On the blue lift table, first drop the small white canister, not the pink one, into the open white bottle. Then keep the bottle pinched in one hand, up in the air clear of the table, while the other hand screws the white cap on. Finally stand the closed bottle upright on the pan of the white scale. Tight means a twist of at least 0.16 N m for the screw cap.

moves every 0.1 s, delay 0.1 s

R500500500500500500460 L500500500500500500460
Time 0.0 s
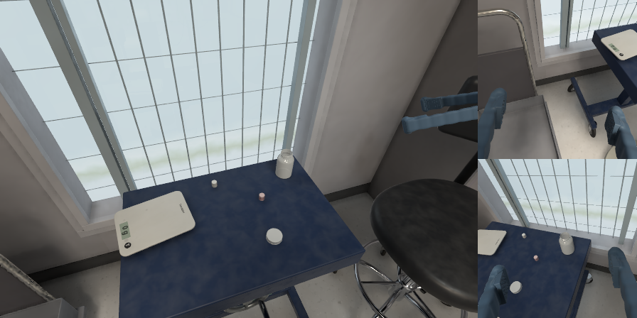C541 R597572370437554556569506572124e633601281 L351590242498561579599512493124e377507257

R494504503500500500460 L498499506499496499460
R485510509500499500460 L496497515497489498460
R475518515 L492495529493482498500
R467524521500498499460 L489493543490476500460
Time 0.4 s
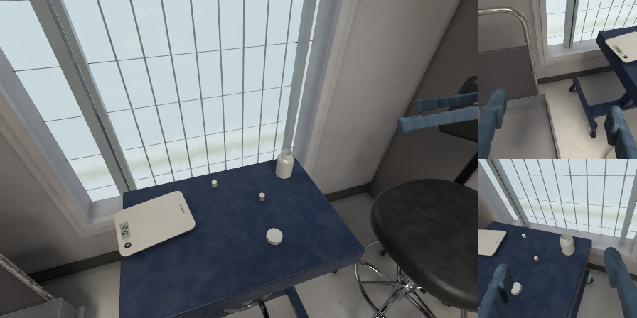C541 R593574373437555555569506573090e632602282 L349589246492564577599510502103e381510266

R461528524500498499466 L487493553488478505469
R456530527500497499500e482515516 L488495559486483512500
R453532527501497500500e479517518 L490498562484493520500
R452533527501497500500e477518518 L492500563480503526500e584626554
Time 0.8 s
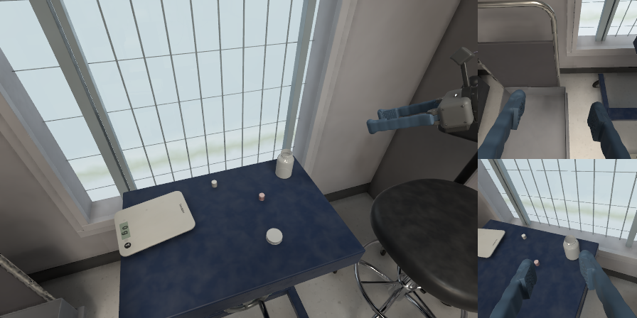C541 R579584381436556553566505575056e627606287 L345587263469573561595522521072e405538297

R451534526501497499500e477517517 L496503562477514530500e577626528
R451534525500497499500e476517518 L499506559475522532500e564620505
R451535523500496499500e474517517 L503510555473528533500e552611488
R451535522500496499500 L505512551472532533500
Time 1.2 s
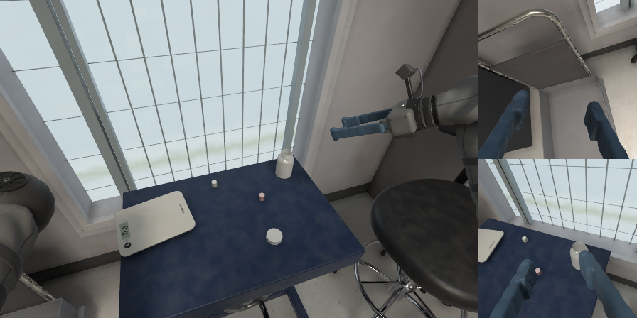C541 R563595389435556551564504577056e619611293 L344589283454575547583556492072e428578303

R451536520501496499500 L509514547472534533500
R450536519501496499500 L512516544471535533500
R450537517500496499500 L516518541471535533500e525580452
R450538516500495499500 L520520539471535533500e515581439
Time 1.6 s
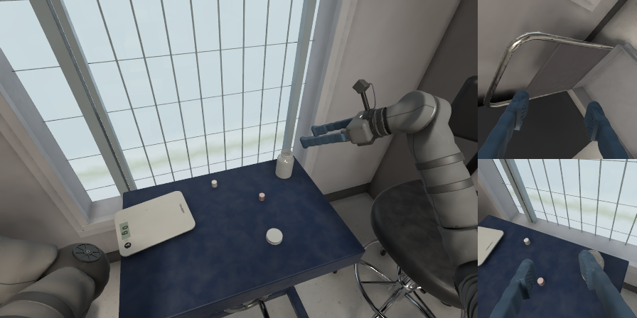C541 R545609396433557547559503581056e610616298 L349595299442571541540568439072e439607291

R450538514500495499500 L524524537472535532500e509578429
R450538512500495499500 L529527536473535532500e510569425
R449538510500495499500 L532528534474535533500e510560422
R450539509500495498500 L535528532475534533500e508551419
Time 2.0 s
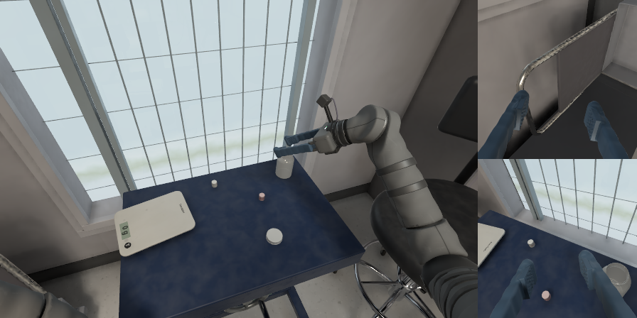C541 R528622400431558542554503584056e600621302 L358603311434561544488549414072e444630268

R449539507500494498500 L537528529476534534500e505543417
R450540506501494498500 L538528526477533534500e502535418
R450540504501494498500 L539528524478533534500e512526425
R450540502500494498500 L538526522480533534500e511519429
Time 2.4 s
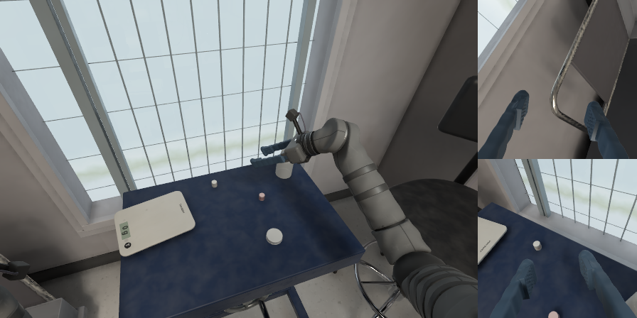C541 R513633402429560538549501587056e588625305 L369612319431550552448517416072e446643242

R451539501500494498500 L537523519482532533500e509513433
R452538500500494498500 L535521516484531532500e507509439
R456536500500494498500 L531517513486527528500e503505447
R462531500501495499500 L526514511489523524500e493503455
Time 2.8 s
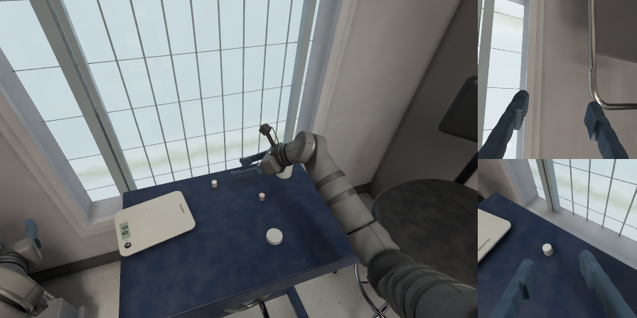C541 R495647402428561532541501591056e577627307 L382620325437537568422474443072e450647222

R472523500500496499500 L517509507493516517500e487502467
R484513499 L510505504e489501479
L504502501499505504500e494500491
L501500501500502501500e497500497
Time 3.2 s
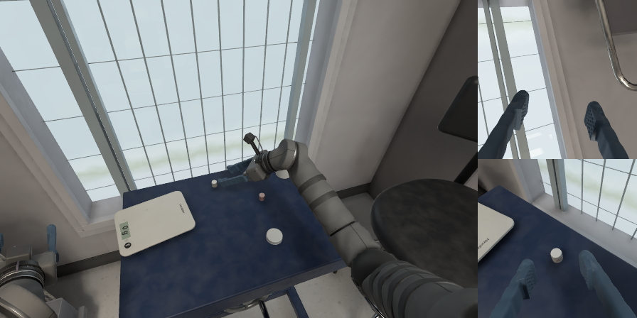C541 R490652402427562530539500592056e572628308 L386622327441533573420463453072e447647214

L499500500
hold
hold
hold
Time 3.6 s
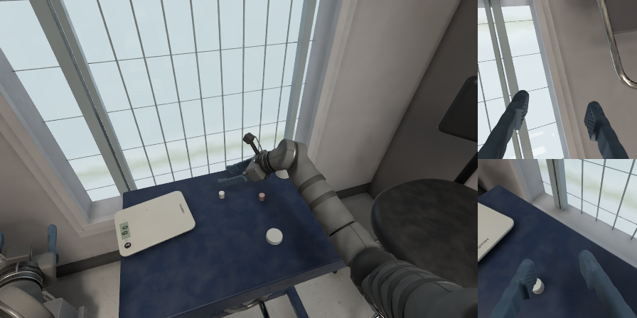C541 R490652402428562530539500592056e572628308 L386622327441533574420463453072e447647213

R497506490500500499500
R493512481
R488520478499500498500
R485524482e490512485
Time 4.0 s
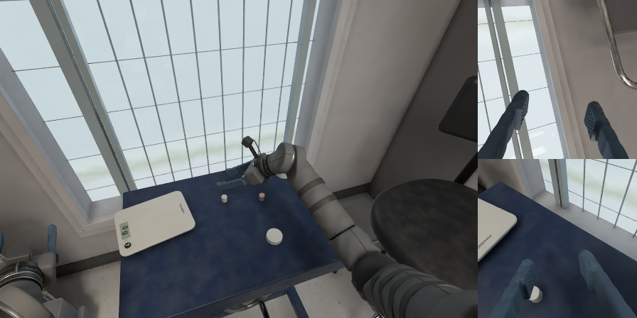C541 R488655398428563530539500592056e572630305 L386622327441533574420463453072e447647213

R486525491
R488522497
R493514501
R496507501
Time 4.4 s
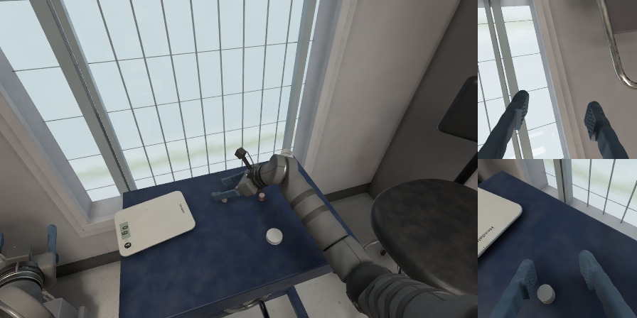C541 R484662396429563530539500592056e568632303 L386622327441533574420463453072e447647213

hold
R500500501500501499460
R500500500500501499460
R500500500500500500460
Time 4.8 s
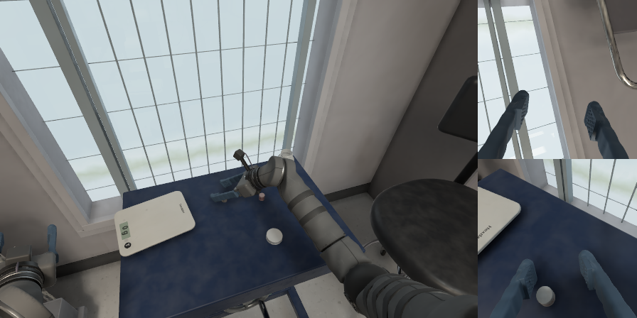C541 R484663396429564530539500592049e568632303 L386622327441533574420463453072e447647213

hold
R501500500500500500477
hold
hold
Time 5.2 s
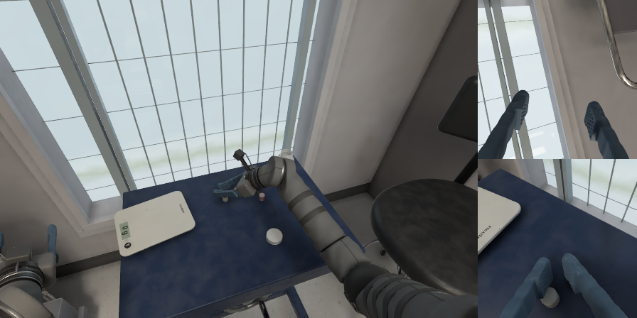C541 R484663396429564530539500592015e568632303 L386622327441533574420463453072e447647213

hold
R502491499500500500540e508497503
R505483495500500500540e517494504
R514481487500501499540e527496498
R521487480499501499540
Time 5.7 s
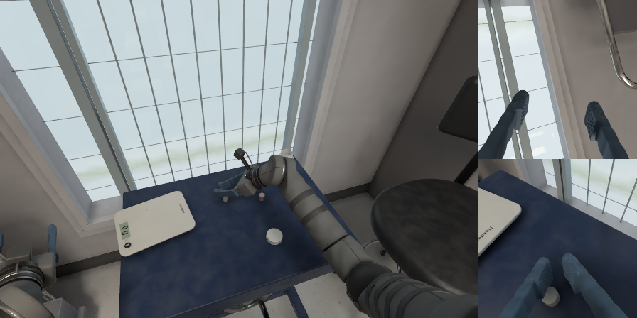C541 R485659394430564531540500592023e573631303 L386622327441533574420463453072e447647213

R519494482499501499533
hold
hold
hold
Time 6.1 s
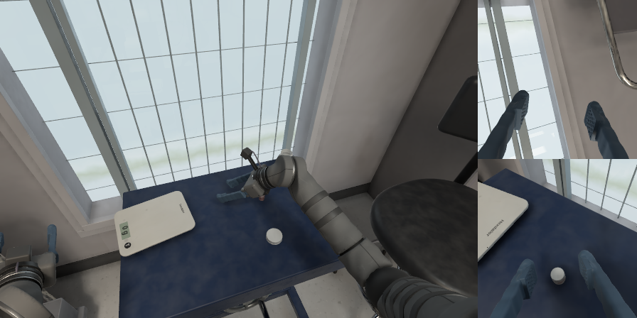C541 R490657390431565531541500591055e579632300 L386622327441533574420463453072e447647213

hold
hold
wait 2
R498507501
R495513502
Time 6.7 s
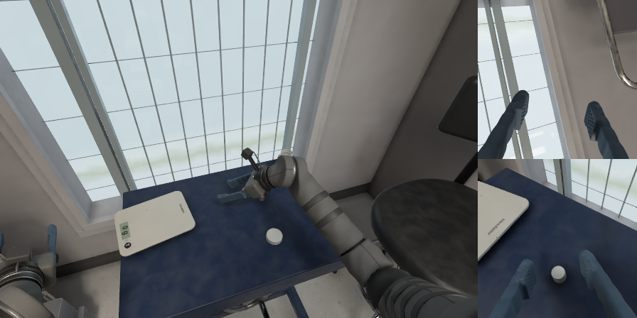C541 R490657390431565531541500591056e578632300 L386622327441533574420463453072e447647213

R493517503
R494515503
R496509502
R498505501
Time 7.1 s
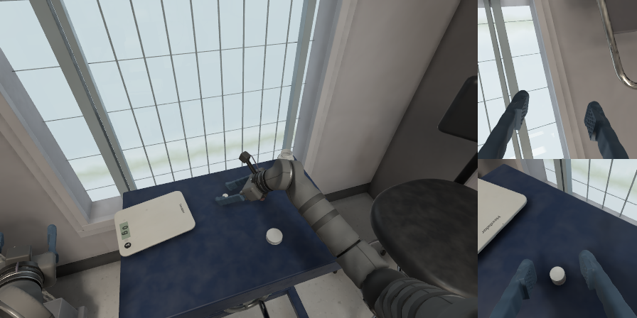C541 R488662391431565531540500591056e576632300 L386622327441533574420463453072e447647213

hold
R500501500500500500460
R500500500500500500460
R500500500500500500460
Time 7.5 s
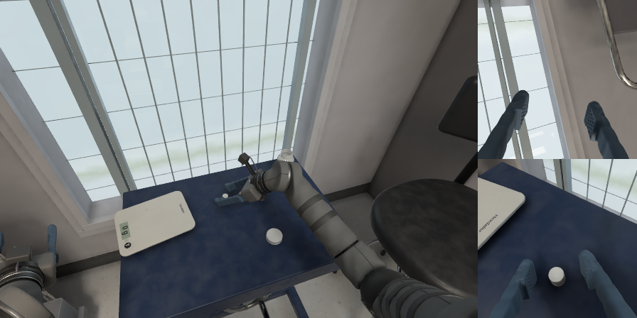C541 R488663391431565531540500591056e576632300 L386622327441533574420463453072e447647213

hold
R500500500500500500469
hold
hold
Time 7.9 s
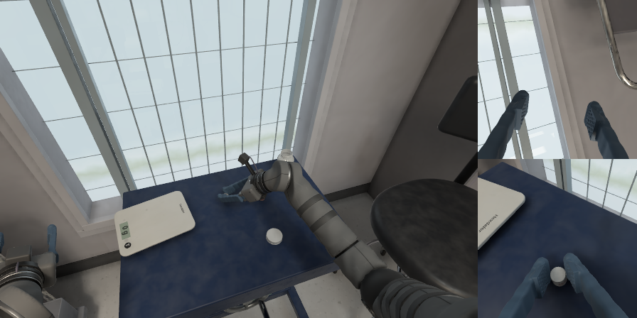C541 R488663391431565531541500591018e576632300 L386622327441533574420463453072e447647213

R500500500500500500495
hold
hold
R502491501 L509504502496508509500
R504481502500501500500 L518509505493517519500
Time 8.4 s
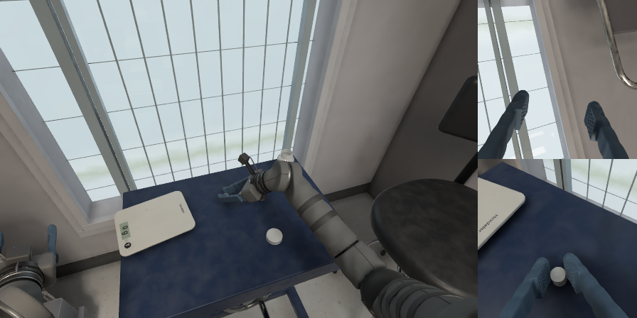C541 R488662391431565531541500591018e576632300 L387622327443532575420458457072e446647212

R506470504501503500500e506496505 L529513508490528531500
R508464505500504500500e506494506 L535514510489535539500
R512460508500505500500 L538514510490539544500
R516457510500505500500e516486514 L539513508492541545500
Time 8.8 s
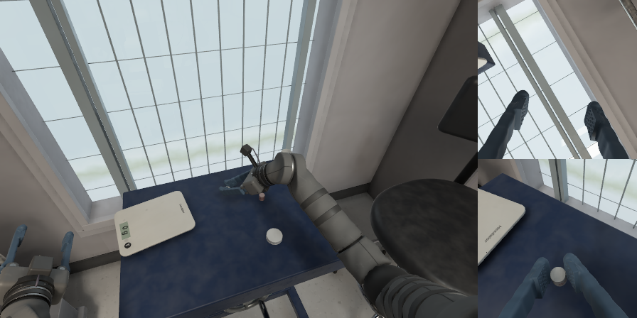C541 R491650393432565534545500589018e578630302 L398627330463521590437423492072e426643195

R521457513500506500500e523481517 L539511507495541546500
R526460516500506500500e524480516 L539509505498541546500e395443482
R531464519500507501500 L539508505501540545500e403440497
R535470521500507501500 L540507504504540545500e411438511
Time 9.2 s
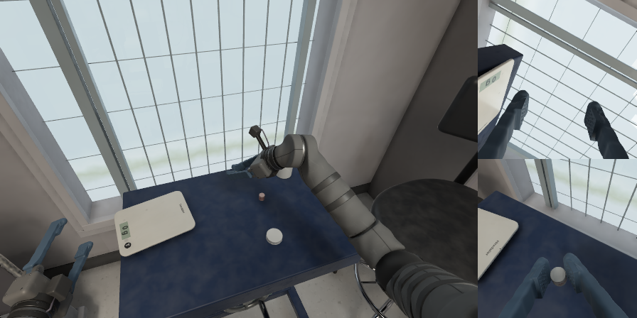C541 R499638398434565538550500586018e585624308 L409629332493514599480403512072e394628187

R538475523500508500500 L541506504506540544500e429444521
R541481525500508500500 L542505503509540544500e442451529
R543487527500508500500 L544504504511540543500
R544492527500508500500 L547504504513540541500
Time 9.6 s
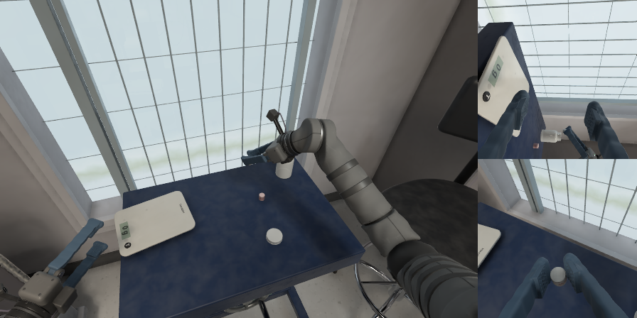C541 R512631406438565544558500582018e591620310 L423631334531511595533405500072e374612195

R544496527500507500500 L550504505515540540500
R543499526500507500500 L552504506516539538500e474471559
R541501525501507500500 L556504508516538537500e478471568
R539502523501507500500 L559504510515537535500
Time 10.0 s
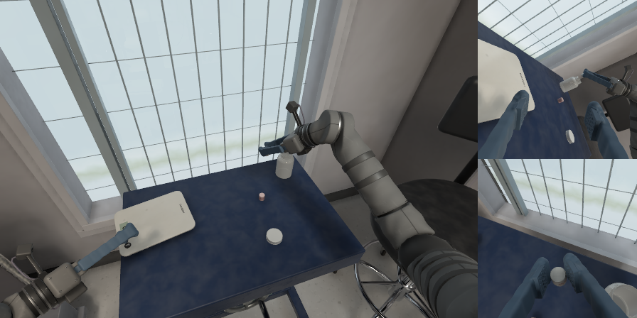C541 R527630415442565550565500576018e595617311 L443633336566519573564434459072e365603212

R535502521500506500500 L563505511513535534500
R533501520500505500500 L566506513511534533500
R530501518500505500500e503495503 L565507514509531531500
R526501516500505500500e502496503 L559508513507527527500
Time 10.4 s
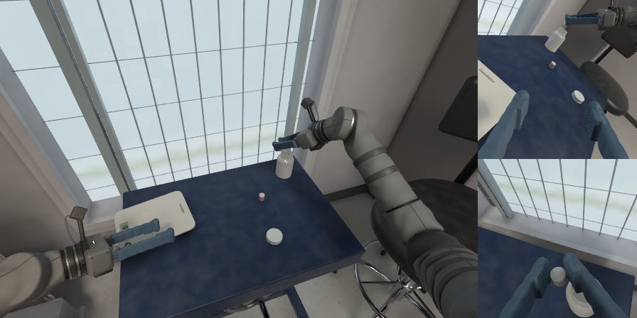C541 R538631422445565553569500572018e597615311 L465635340579537549561465428072e363593240

R520500512e501498502 L545507510505520521500
R512500507 L527504506502512513500
hold
hold
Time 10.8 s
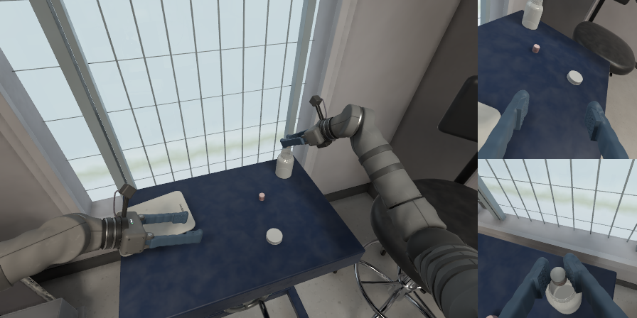C541 R542631424446565554571500570018e598614312 L474636342579548539554476420072e367587256

hold
hold
R500506500
R500511499
R500515499
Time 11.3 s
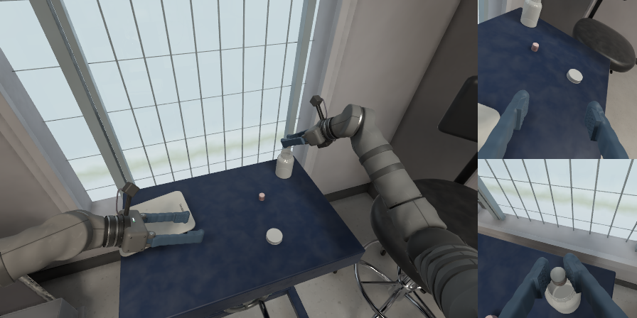C541 R542632424446565554571500570018e597614312 L474636342579548539554476420072e368586257

R500513499500500500521
R500509499
hold
hold
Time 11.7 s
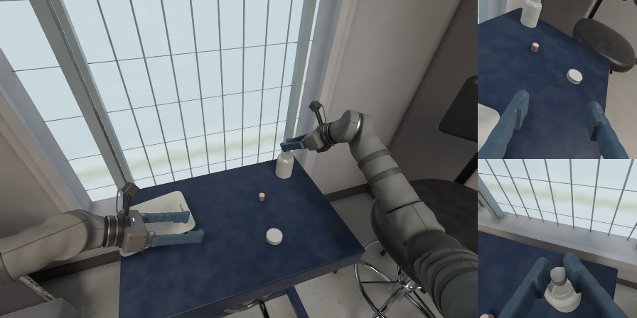C541 R542636424446565554571500570018e597616311 L474636342579548539554476420072e368586257

hold
hold
hold
hold
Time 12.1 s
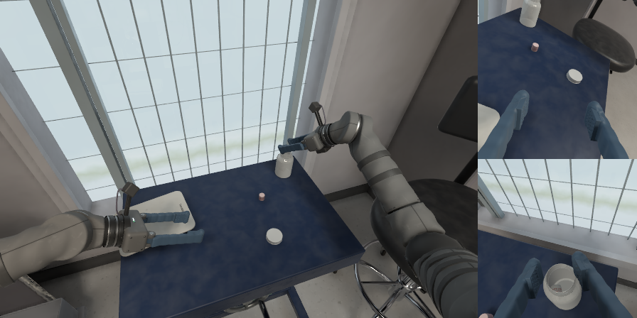C541 R542636424446565554571500570039e597616311 L474636342579548539554476420072e368586256

hold
hold
hold
R505498493502502501540 L510502503501504504500
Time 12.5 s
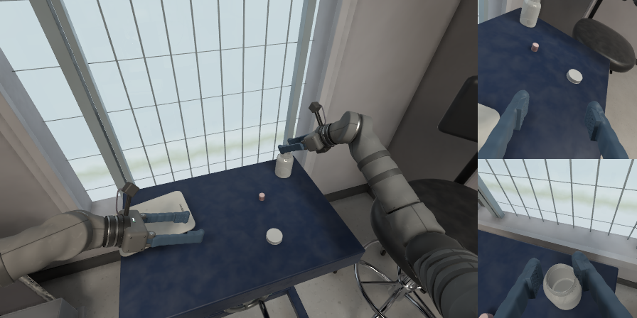C541 R542636424446565554571500570039e597616311 L474636342579548539554476420072e368586256

R509497486504503503540 L522504505502508509500
R513495478505505505540 L537507509502514514500
R515495473506505506540e512522461 L546509511502517518500
R517495470508507507540e509526454 L551511512502519520500
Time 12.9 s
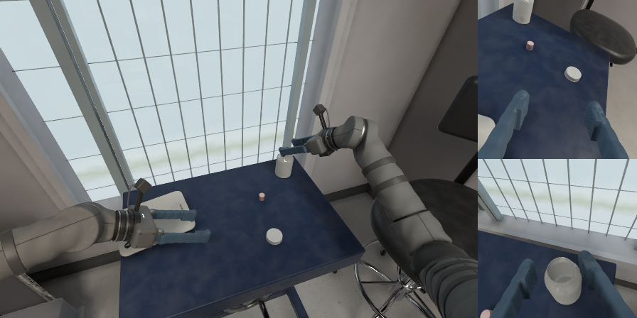C541 R545634419446561559574500568081e601620302 L481638344577555532548482414072e374583269

R518499469509508508526e503530448 L552512512502520521500
R516505473510508508500 L552514511501519522500
R513511478511509508500 L551514511501519522500
R510519486511509508500 L552515511501519522500
